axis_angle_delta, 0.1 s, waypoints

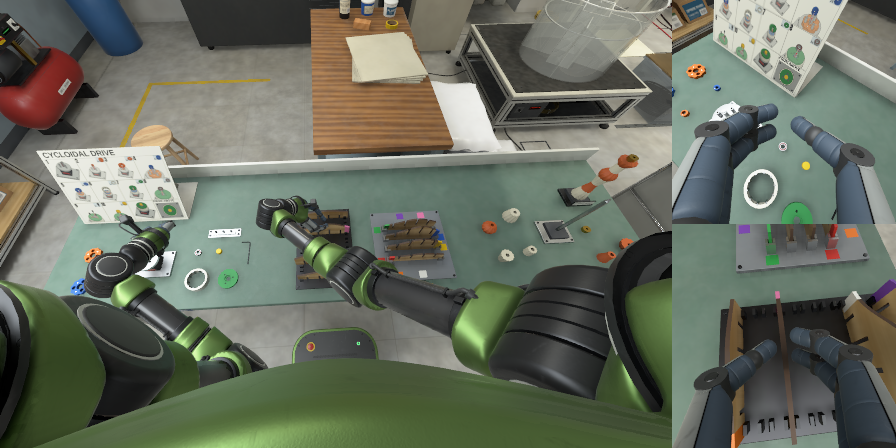R 537 20 102, -7 -67 -74, -100 5 5, 13, tips 0 -16 146, 12 15 147, -12 14 146. L 458 507 255, 63 44 -64, 57 -82 0, 13, tips 0 15 145, 12 -14 146, -12 -14 146. Base. Camera 97 -1 921, 46 -3 -89, -6 -100 0

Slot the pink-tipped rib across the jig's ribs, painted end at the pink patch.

right position: 0.0 0.0 -1.8; rotation: -0.51 -0.10 -0.85 0.4; gripper: 0.3; thumb: 0.0 0.6 0.0; index: 0.0 -0.5 0.0; middle: 0.0 -0.4 0.1
left position: 0.0 0.0 0.0; rotation: -0.97 0.16 0.19 0.4; gripper: 1.3; thumb: 0.0 0.0 0.0; index: 0.0 0.0 0.0; middle: 0.0 0.0 0.0
base: 0.0 0.1 0.0
